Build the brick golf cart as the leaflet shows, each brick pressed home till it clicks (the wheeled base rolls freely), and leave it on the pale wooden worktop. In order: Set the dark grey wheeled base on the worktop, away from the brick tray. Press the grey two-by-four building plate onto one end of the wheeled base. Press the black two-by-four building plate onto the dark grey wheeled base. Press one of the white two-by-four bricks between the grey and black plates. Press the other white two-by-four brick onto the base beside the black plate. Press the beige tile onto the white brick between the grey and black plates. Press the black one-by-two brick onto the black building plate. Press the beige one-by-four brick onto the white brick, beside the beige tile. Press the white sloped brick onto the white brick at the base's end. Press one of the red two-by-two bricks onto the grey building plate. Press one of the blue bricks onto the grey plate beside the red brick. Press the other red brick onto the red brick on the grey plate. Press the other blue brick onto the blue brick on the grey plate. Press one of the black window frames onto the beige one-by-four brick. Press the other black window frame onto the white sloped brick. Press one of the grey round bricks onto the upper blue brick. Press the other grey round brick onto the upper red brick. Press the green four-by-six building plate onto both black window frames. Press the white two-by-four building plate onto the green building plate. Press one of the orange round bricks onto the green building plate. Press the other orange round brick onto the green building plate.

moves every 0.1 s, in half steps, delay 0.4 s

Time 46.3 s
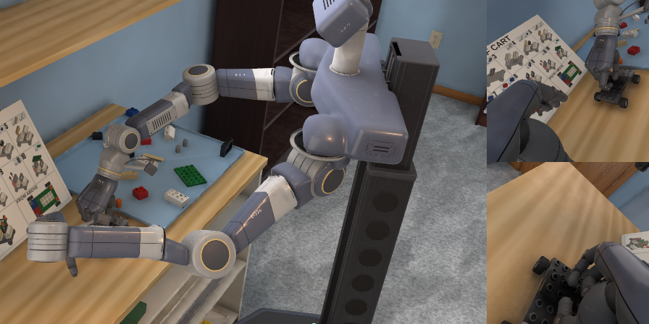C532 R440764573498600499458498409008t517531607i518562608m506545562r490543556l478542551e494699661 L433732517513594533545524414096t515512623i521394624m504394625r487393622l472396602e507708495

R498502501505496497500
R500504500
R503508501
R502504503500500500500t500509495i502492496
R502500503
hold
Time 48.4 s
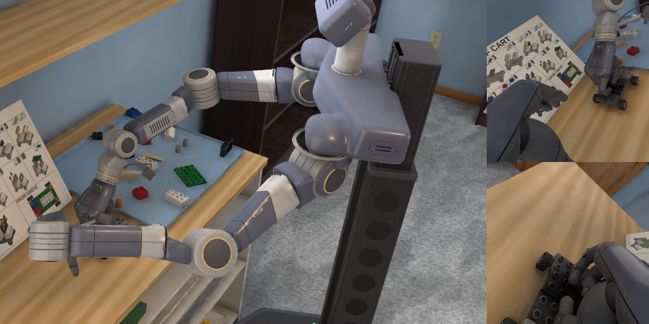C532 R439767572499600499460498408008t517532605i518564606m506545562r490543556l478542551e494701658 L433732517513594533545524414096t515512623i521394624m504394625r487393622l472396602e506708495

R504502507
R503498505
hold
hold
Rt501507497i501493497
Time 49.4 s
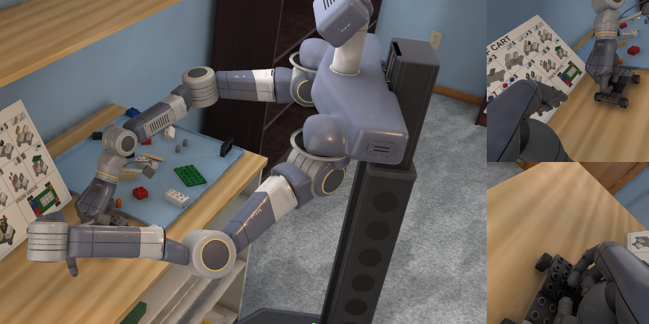C532 R440766573500600501460501408008t517531607i518562608m506545562r490543556l478542551e494700659 L433732517513594533545524414096t515512623i521394624m504394625r487393622l472396602e507708495

hold
hold
Rm500499503r500499502l500499501
R504492502m500499506r501496503l500500503
R504484502m500500506r500499505l500499503
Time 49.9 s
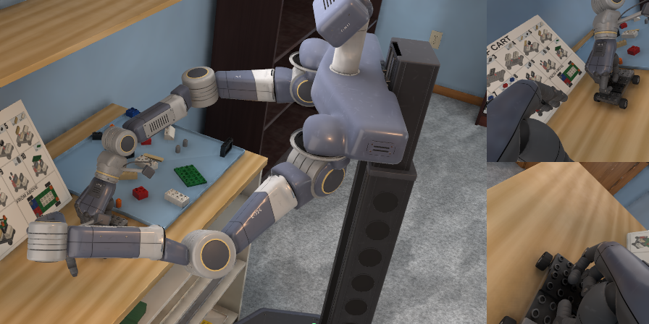C532 R440766573500600501460501408013t517527607i518566607m506545562r490543556l478542551e494700659 L433732517513594533545524414096t515512623i521394624m504394625r487393622l472396602e507708495

R507476507m500500506r500499503l501498506
R513474516500502500500m500500506r500500502e500482519
R531482537500504500500r500501504l500500503e507480548
R549494556498506501500r500501504l500500502e517484573
R559502569498508501500m500500501
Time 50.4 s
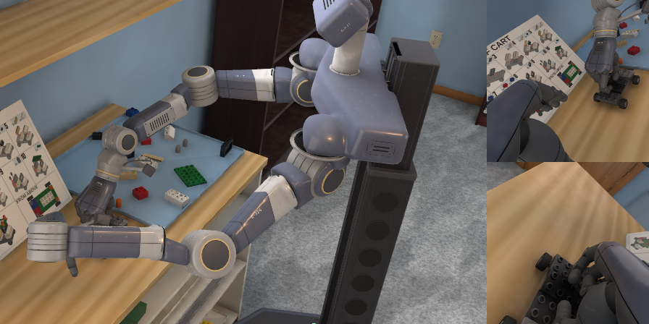C532 R440765573500600501460501408013t517527607i518566607m506544567r490541558l478541553e494699659 L433732517513594533545524414096t515512623i521394624m504394625r487393622l472396602e507708495

R564502573497508499500r500500502
R565502574499508498500r500499501
R565502574500508500500e544488574
R564502573500508500500r500499501e549488571
R564504573499508498500e556490571
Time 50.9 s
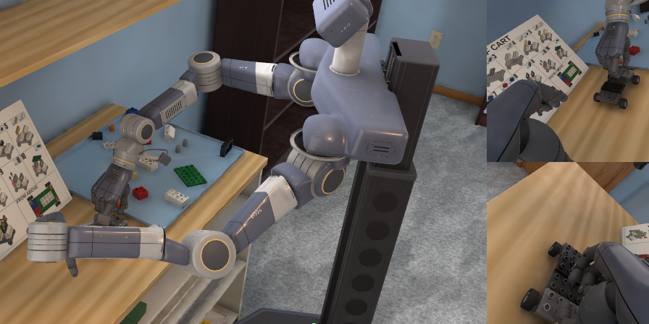C532 R448761582499600500457500410013t517527607i518566607m506544574r490541564l478540559e498694675 L433732517513594533545524414096t515512623i521394624m504394625r487393622l472396602e507708495

R565504574497508499500e564492568
R564502573498508501500
R561502568500506500500
R555502562499506498500
R542502549500506500500
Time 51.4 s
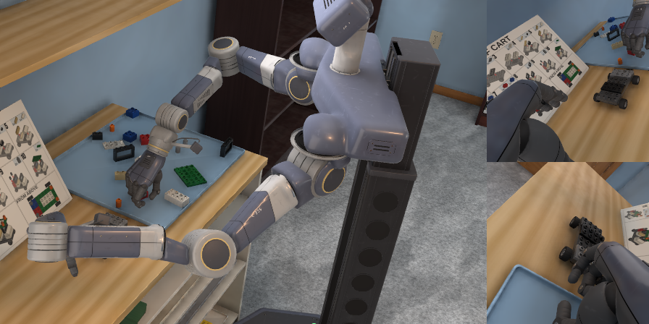C532 R467762605499600499449498414013t517527607i518566607m506543574r490540566l478539559e512691697 L433732517513594533545524414096t515512623i521394624m504394625r487393622l472396602e507708495

R528502532
R514502515
hold
hold
hold
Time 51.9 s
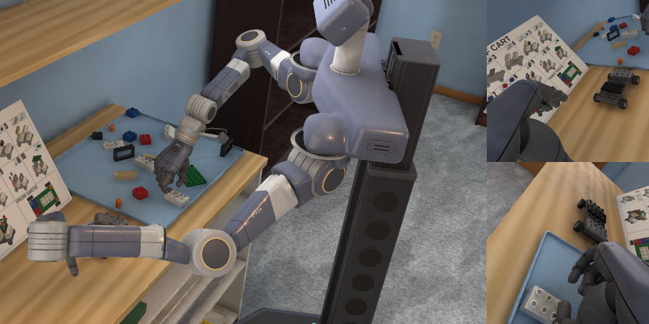C532 R482763623498600498443497418013t517527607i518566607m506543574r490540566l478539559e532690712 L433732517513594533545524414096t515512623i521394624m504394625r487393622l472396602e507708495

hold
hold
hold
R502500499
hold
hold
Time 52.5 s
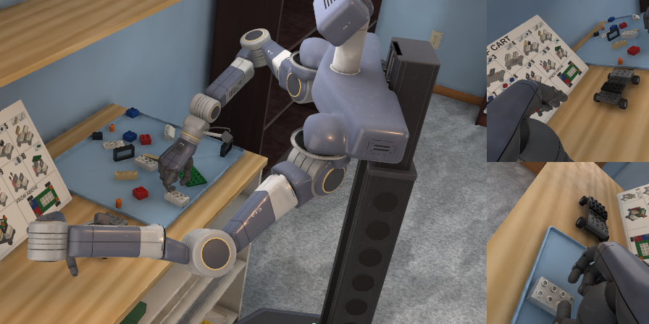C532 R484763624498600498443497418013t517527607i518566607m506544574r490540566l478539559e534690714 L433732517513594533545524414096t515512623i521394624m504394625r487393622l472396602e507708495

hold
R503512501e496504498
R504526502499502498500e495510496
R503530501e498520497
R503526501500500500500e498518497
R503516501e498512497
Re499506498
hold
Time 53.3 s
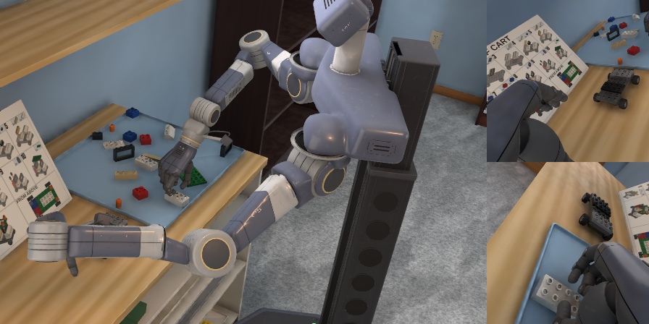C532 R484767624499600498442497419013t517527607i518566607m506544574r490540566l478539559e533691713 L433732517513594533545524414096t515512623i521394624m504394625r487393622l472396602e507708495

hold
Rt500505500i500495500
hold
Ri500495500
Rt500498500i500499500
Rt500501498i500497498m500500499r500500499
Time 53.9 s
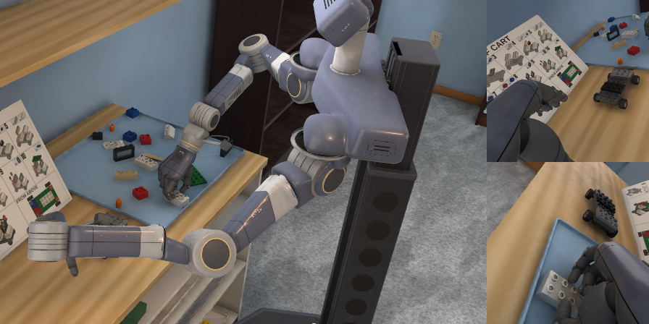C532 R484770624499600498442497418013t517527606i518566607m506543574r490540566l478539559e534694713 L433732517513594533545524414096t515512623i521394624m504394625r487393622l472396602e507708495

Rt500505497i501494497m500500497r500500497l501500497
Rt501507497i502493496
Rt501505498i501494497m500500497r500500497
Rt500502499i500496499m500500497r500500497l501500498
Rt500501499i500497499m500500497r500500497l500500498
Rm500500497r500500497l500500498
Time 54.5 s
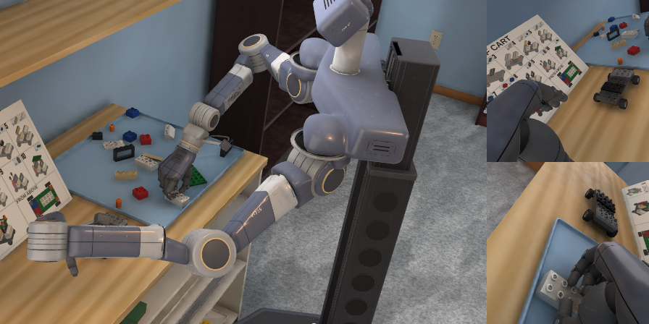C532 R484770624499600498442497418008t517530606i518562607m506543573r490540565l479539558e534694713 L433732517513594533545524414096t515512623i521394624m504394625r487393622l472396602e507708495

Rm500500497r500500497l500501498
Rm500500497r500501498
R503496501
R503492501m500501499l500501499
R499484498r499501499
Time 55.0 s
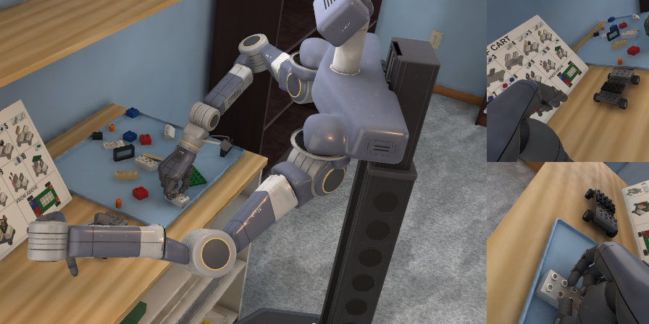C532 R484770624499600498442497418008t517530606i518562608m506544568r490540560l479540554e534694713 L433732517513594533545524414096t515512623i521394624m504394625r487393622l472396602e507708495

R497474495
R486470483500498500500
R468474461500494500500
R451478444500492500500e427492454
R443482435500492500500e423496445
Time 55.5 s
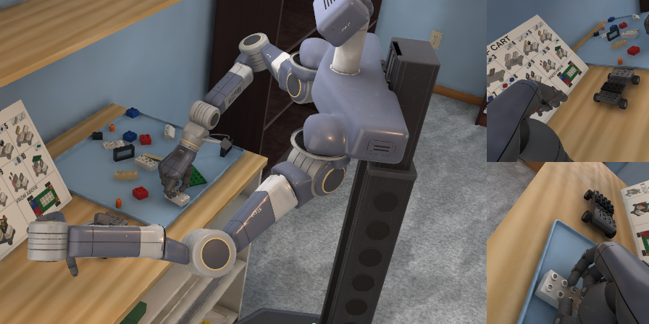C532 R484768624499600498442497418008t517530606i518562608m506544565r490541558l478541552e533693713 L433732517513594533545524414096t515512623i521394624m504394625r487393622l472396602e507708495

R438484431500492500500e427502440
R439486432500492500500r500501499e433502438
R441484431498490501500m500500499e439508432
R439482432498490501500t500502499i501496498r500501499l500500499e446510432
R439484432498492501500t500503498i501495497r500501499e452508431
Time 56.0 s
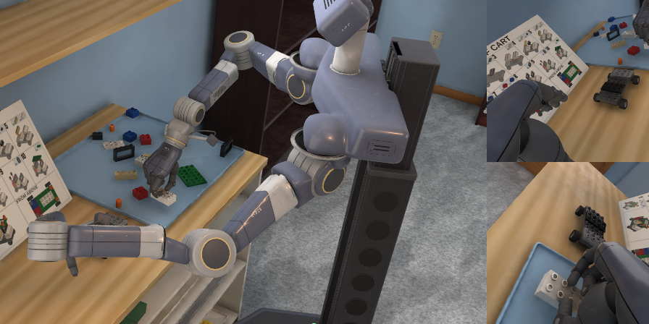C532 R473761613499600498447498415008t517530606i518562608m506545565r490541558l478541552e519690704 L433732517513594533545524414096t515512623i521394624m504394625r487393622l472396602e507708495

R440486434499492503500t500504498i501494497m500500499
R442490437499492503500t500505498i501493497
R447500441500492500500t500506497
R460512457500494500500
R481522479t501508496i502490496
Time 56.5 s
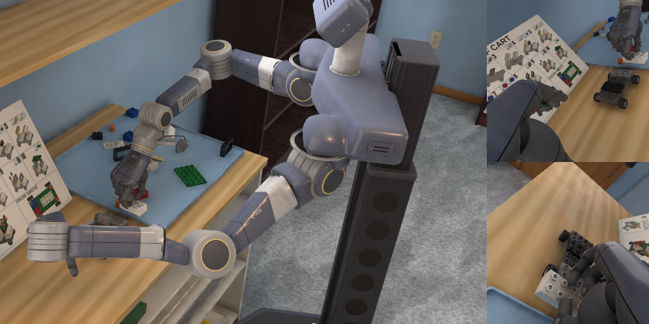C532 R455757593500600497454498411008t518531606i518562607m506545564r490542557l478541552e503691685 L433732517513594533545524414096t515512623i521394624m504394625r487393622l472396602e507708495

R495520496499500503500
R499510503t501507497i502491496
Rt500504498i501494497m500501499r500501499
Rt500503498i500495497
Rm500500501r500500501
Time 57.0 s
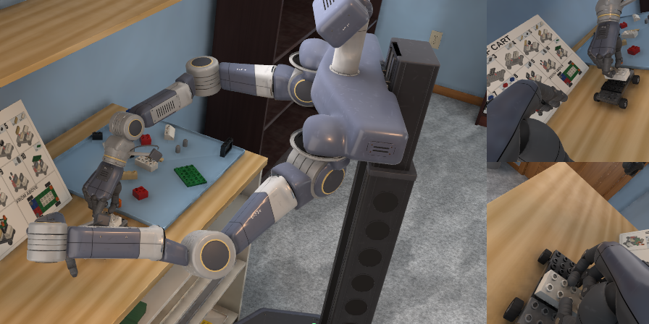C532 R443759580501600498460498408008t517531606i518562608m506545563r490543556l478541551e496697668 L433732517513594533545524414096t515512623i521394624m504394625r487393622l472396602e507708495

Ri501495498r500499501
Rl501500501
hold
hold
hold
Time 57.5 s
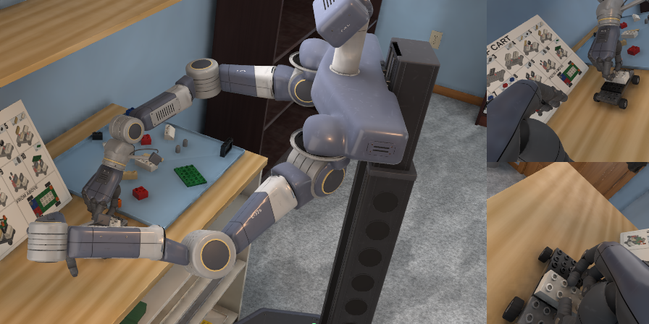C532 R443761579500600498460498408008t518531607i518562608m506545563r490543556l478541551e496698668 L433732517513594533545524414096t515512623i521394624m504394625r487393622l472396602e507708495

R504498502498498501500
hold
R502504503
R501508502e498502494
R503506501e498500494
Re499502496
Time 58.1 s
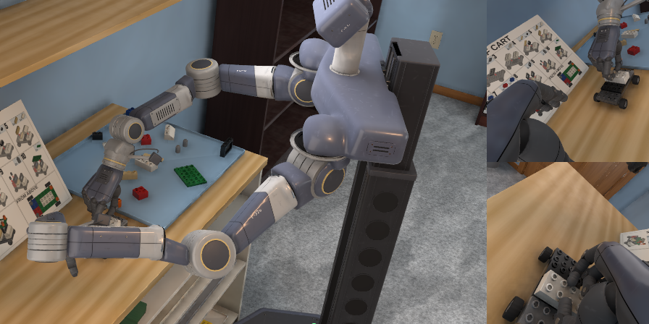C532 R443761579499600497461497408008t518531607i518562608m506545564r490543557l479541552e496698668 L433732517513594533545524414096t515512623i521394624m504394625r487393622l472396602e507708495

hold
hold
hold
hold
R503508501t500504498i501493497
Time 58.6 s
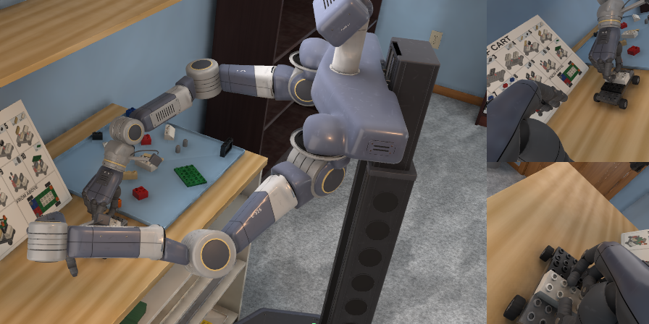C532 R443762580499600497461497408008t518531607i518562608m506545564r490543557l479541552e496698668 L433732517513594533545524414096t515512623i521394624m504394625r487393622l472396602e507708495

R503516501t500506497i501492496r500500499l500500499
R504522502m500500499
R504530502t501507497i502491496r500501499
R503536505t501508497i502490496
R503538505t501509497
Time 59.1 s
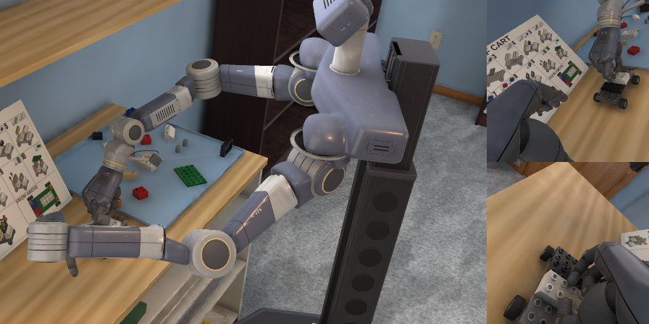C532 R443762579499600497461496408008t518531606i518562608m506545564r490543557l479541552e496698668 L433732517513594533545524414096t515512623i521394624m504394625r487393622l472396602e507708495

R506536506i502489497
hold
R507528507
R507520507
R507512507
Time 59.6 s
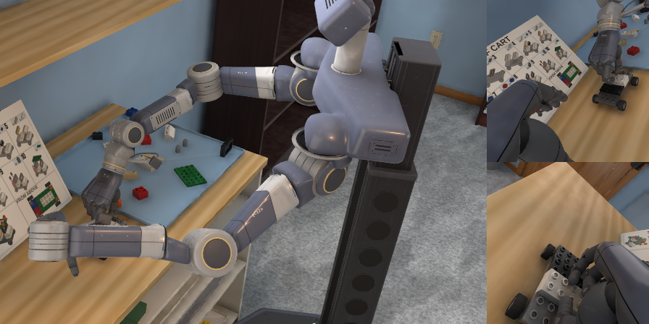C532 R442763579498600495460495408008t518531605i518564607m506545563r490543556l478541551e496700667 L433732517513594533545524414096t515512623i521394624m504394625r487393622l472396602e507708495

R506506506e498494501
R505502504
R505498504
R504498502
hold
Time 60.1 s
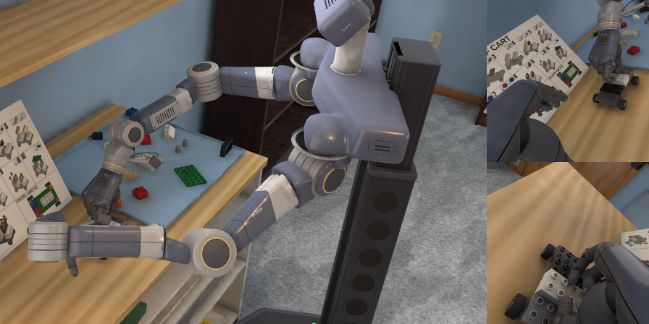C532 R442763579499600496460496408008t518531605i518563607m506545563r490543556l478541551e496700668 L433732517513594533545524414096t515512623i521394624m504394625r487393622l472396602e506708495

Rt500508496
Rt500505497i500493497l500501500
Rt500504498i500495498
Rt500502499i500498499l501500500
R502498503t501500500i501500500l500499500
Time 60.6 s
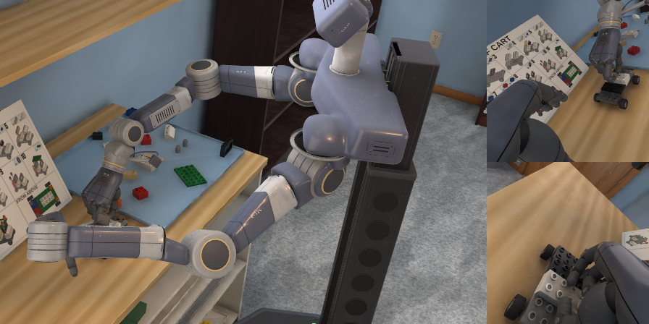C532 R442763580499600497461497408008t518531607i519562608m506545563r490543556l478541551e496698668 L433732517513594533545524414096t515512623i521394624m504394625r487393622l472396602e507708495

Rt501498500i501502500
Rt500496500i500503500
R503498501t500496500i500504500
Ri499504500m500499504r500498503l501499503
Rt499499500i499502500m500498507r500499503
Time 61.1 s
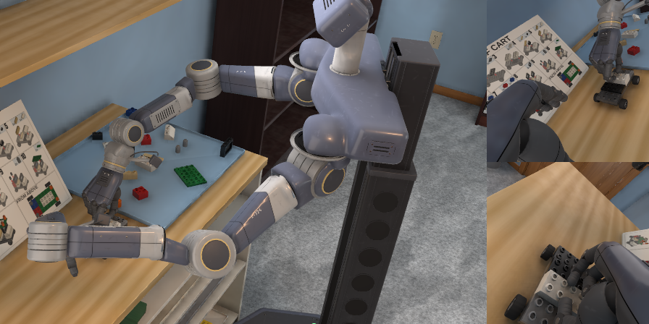C532 R443763580499600497461497408008t518531607i518562608m506545563r490543556l478542551e496698668 L433732517513594533545524414096t515512623i521394624m504394625r487393622l472396602e507708495

Rm500498507r500498506l501498504
R501494502m500500506r500499504l501499505
R501488502m500501504r500500504
R504482507m500501503r500500502
R505474516i500500499r500500502l500500502
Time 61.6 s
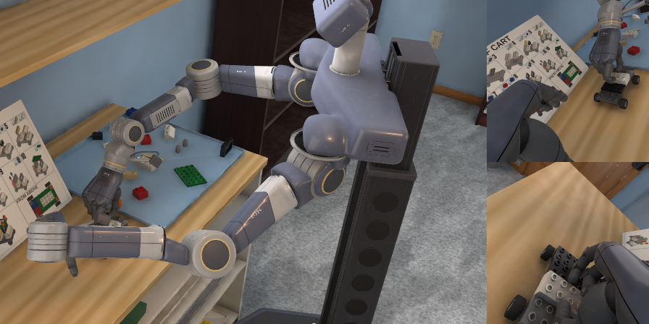C532 R443763580499600497461497408014t518526607i518567608m506543567r490542559l478540553e496698668 L433732517513594533545524414096t515512623i521394624m504394625r487393622l472396602e507708495

R509478542500502500500
R515492574500504500500r500500502e523494561
R518504593500506500500r500499501e534498573
R521506601500506500500r500499501e541504574
R519506602500506500500e551510574
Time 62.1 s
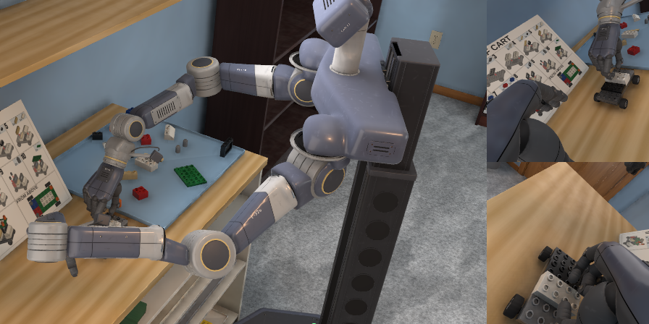C532 R443759581499600497461497408014t517526607i517567608m506544574r490541564l479539558e496697670 L433732517513594533545524414096t515512623i521394624m504394625r487393622l472396602e507708495

R519506602500508500500e555512569
R522506603502508499500e556508564
R520506604502506499500e559508557
R519506602500506500500e560506552
R519506602500506500500
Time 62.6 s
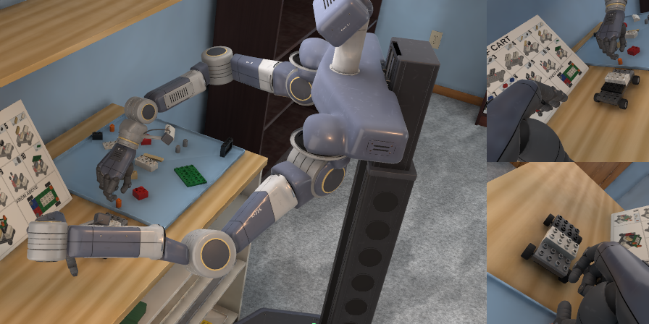C532 R447759606498600497456496410014t517526607i517567607m506544574r490540566l479539559e507696690 L433732517513594533545524414096t515512623i521394624m504394625r487393622l472396602e507708495

R519506602502506499500
R518504601502506499500e560512533
R520504599500506500500e554506527
R519506595500506500500e550506522
R515506578502506499500e539506515
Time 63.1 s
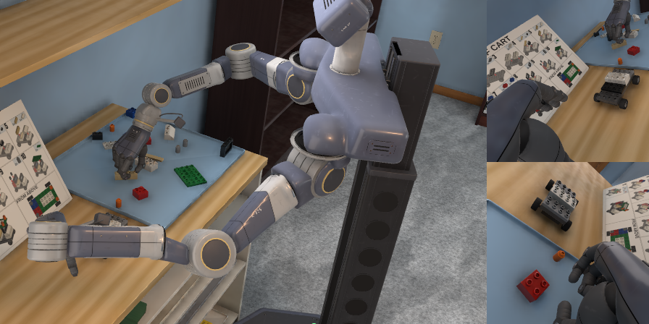C532 R452761635498600497450497414014t517526607i517567607m506544574r490540566l479539559e525699707 L433732517513594533545524414096t515512623i521394624m504394625r487393622l472396602e507708495

R510502556e524504508
R506500532500502500500e512502504
Re503500501
hold
hold
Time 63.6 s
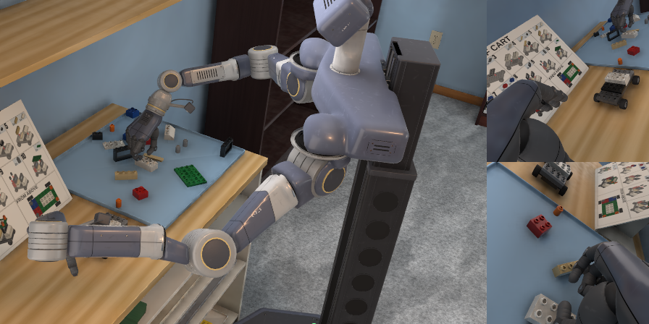C532 R457763659498600498445497416014t517526607i517567607m506544574r490540566l479539559e541701714 L433732517513594533545524414096t515512623i521394624m504394625r487393622l472396602e507708495

R502502499
R503512501
R503524501
R502530499499500498500
R502528499
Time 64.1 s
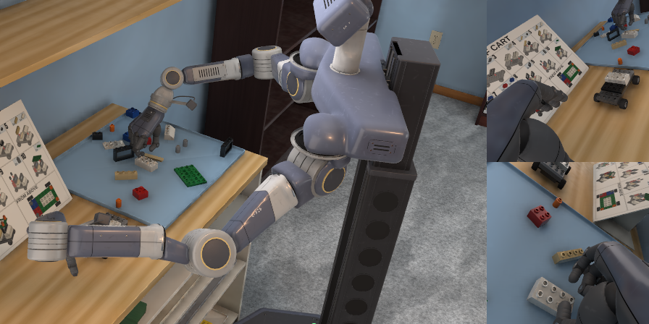C532 R458763665498600498444497417014t517526607i517567607m506544574r490540566l479539559e543701715 L433732517513594533545524414096t515512623i521394624m504394625r487393622l472396602e507708495

R501516502
hold
R502500499
hold
Rt500504500i500496500
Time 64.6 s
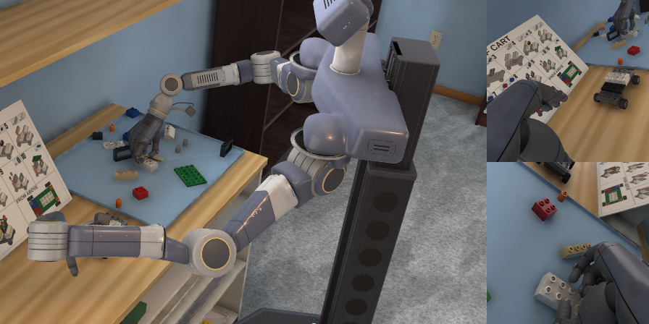C532 R458769665499600497444497417014t517526607i517567607m506544574r490540566l479539559e543705714 L433732517513594533545524414096t515512623i521394624m504394625r487393622l472396602e507708495

Rt500505500i500495500
hold
Rt501501500i501495500
Rt500497500i500495500
Rt500499500i500499500
Rt501504498i501497498m500500499r500500498l500500499
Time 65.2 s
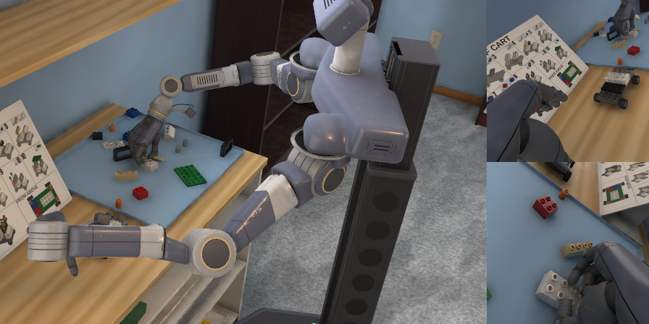C532 R458770665499600497444497417009t517530606i518564608m506544574r490540566l479539559e542706714 L433732517513594533545524414096t515512623i521394624m504394625r487393622l472396602e507708495

Rt501507497i501495496m500500497r500500497l501500497
Rt501508497i501493496r500500497
Rt501508497i502490496m500500497r500500497l501501497
Ri502491496m500500497r500500497
Rm500500497r500500497l500500498
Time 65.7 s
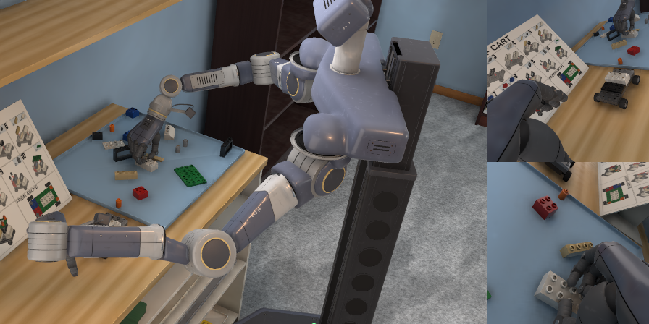C532 R458770665499600497444497417008t517530606i518562608m506544573r490540565l479539559e542706714 L433732517513594533545524414096t515512623i521394624m504394625r487393622l472396602e507708495

Rm500500497r500500497l500500498
hold
R502494499m500500497r500501497l500501498
R502486499
R501472497500500500500m500500497l500501498
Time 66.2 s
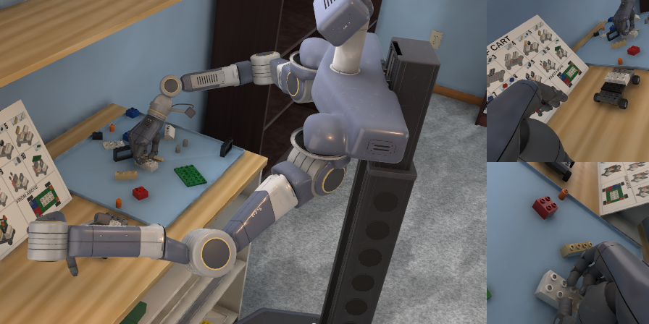C532 R458770665499600497444497417008t517530607i518562608m507544568r490540560l479540555e542706714 L433732517513594533545524414096t515512623i521394624m504394625r487393622l472396602e507708495

R500462488m500501498r499501499e488476503
R492458462500498500500e473470499
R487460432500496500500e457474490
R482472411500496500500r500502499l500501500e447480482
R481484402500496500500e436484472
